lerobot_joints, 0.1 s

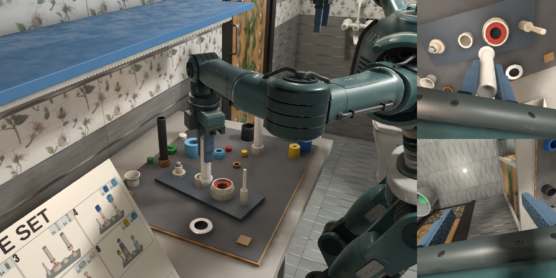R joints 138 70 -100 120 -57 112 -125, 309 -298 1191, 0 0 -100, 0 100 0, 110. L joints 105 68 -106 109 -85 86 -88, 425 331 992, 1 0 -100, -78 62 0, 23. Torso joints 412. Base. Camera 67 1016 1427, 40 -79 -46, -89 -45 -1
{"right_j1.pos": 138.0, "right_j2.pos": 69.7, "right_j3.pos": -100.1, "right_j4.pos": 119.6, "right_j5.pos": -57.1, "right_j6.pos": 111.5, "right_j7.pos": -125.2, "right_grip.pos": 100, "left_j1.pos": 105.4, "left_j2.pos": 67.7, "left_j3.pos": -106.3, "left_j4.pos": 108.9, "left_j5.pos": -85.5, "left_j6.pos": 86.0, "left_j7.pos": -88.1, "left_grip.pos": 21, "t1.pos": 412.1, "forward.pos": 0.0, "left.pos": 0.0, "turn_left.pos": 0.0}

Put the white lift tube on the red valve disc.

{"right_j1.pos": 138.0, "right_j2.pos": 69.7, "right_j3.pos": -100.1, "right_j4.pos": 119.6, "right_j5.pos": -57.1, "right_j6.pos": 111.5, "right_j7.pos": -125.2, "right_grip.pos": 100, "left_j1.pos": 105.8, "left_j2.pos": 69.2, "left_j3.pos": -105.5, "left_j4.pos": 115.9, "left_j5.pos": -85.2, "left_j6.pos": 87.0, "left_j7.pos": -82.5, "left_grip.pos": 18, "t1.pos": 412.1, "forward.pos": -0.2, "left.pos": 0.0, "turn_left.pos": 0.0}
